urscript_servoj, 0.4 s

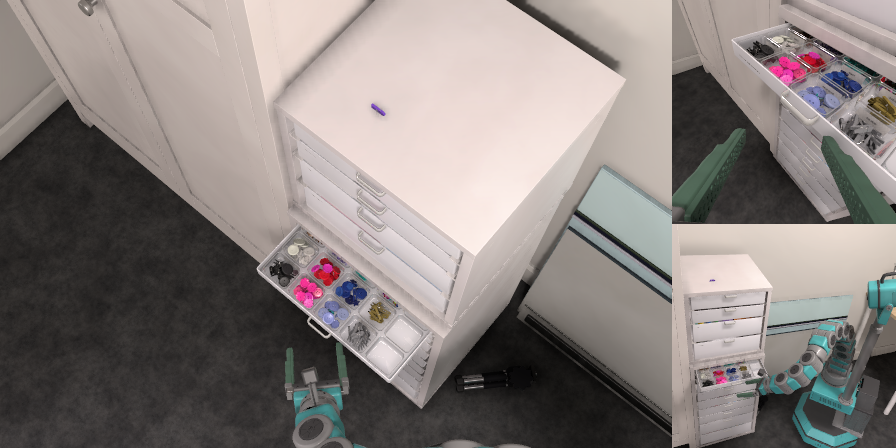R joints -87 9 11 22 101 -24 108, 430 524 14, 81 3 -58, 3 -100 -1, 80. Torso joints 211. Camera 37 459 1602, 38 0 -93, -7 -100 -3
servoj([-1.5208, 0.1528, 0.1845, 0.3841, 1.7604, -0.4156, 1.8830])
rq_move(1)
set_torso([0.211])

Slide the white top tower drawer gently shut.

servoj([-1.4371, 0.1347, 0.1934, 0.4074, 1.7073, -0.3991, 1.8883])
